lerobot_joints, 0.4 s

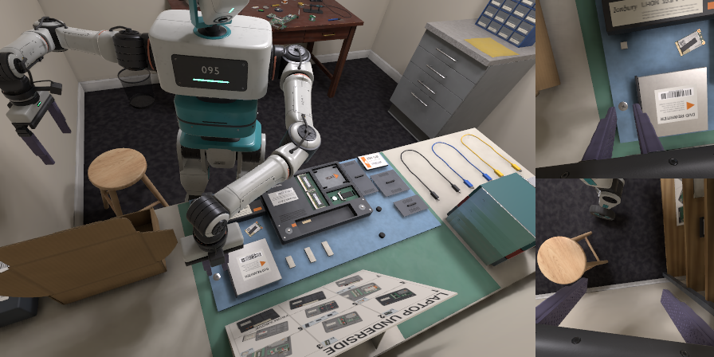R joints 105 116 -94 129 -89 101 -82, 230 -480 977, 0 0 -100, 100 9 0, 128. L joints 82 4 -77 49 -105 95 -115, 586 51 928, 0 1 -100, -36 93 1, 29. Torso joints 384. Base. Camera 851 117 1631, -63 8 -77, 0 100 9
{"right_j1.pos": 104.8, "right_j2.pos": 115.6, "right_j3.pos": -94.2, "right_j4.pos": 128.7, "right_j5.pos": -89.2, "right_j6.pos": 100.8, "right_j7.pos": -81.9, "right_grip.pos": 100, "left_j1.pos": 82.0, "left_j2.pos": 3.9, "left_j3.pos": -76.8, "left_j4.pos": 49.3, "left_j5.pos": -104.5, "left_j6.pos": 94.7, "left_j7.pos": -114.7, "left_grip.pos": 23, "t1.pos": 384.1, "forward.pos": 0.0, "left.pos": 0.0, "turn_left.pos": 0.0}

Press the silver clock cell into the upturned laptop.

{"right_j1.pos": 104.8, "right_j2.pos": 115.6, "right_j3.pos": -94.2, "right_j4.pos": 128.7, "right_j5.pos": -89.2, "right_j6.pos": 100.8, "right_j7.pos": -81.9, "right_grip.pos": 100, "left_j1.pos": 81.4, "left_j2.pos": 4.3, "left_j3.pos": -76.7, "left_j4.pos": 49.6, "left_j5.pos": -104.6, "left_j6.pos": 93.7, "left_j7.pos": -114.8, "left_grip.pos": 27, "t1.pos": 384.0, "forward.pos": 0.0, "left.pos": 0.0, "turn_left.pos": 0.0}
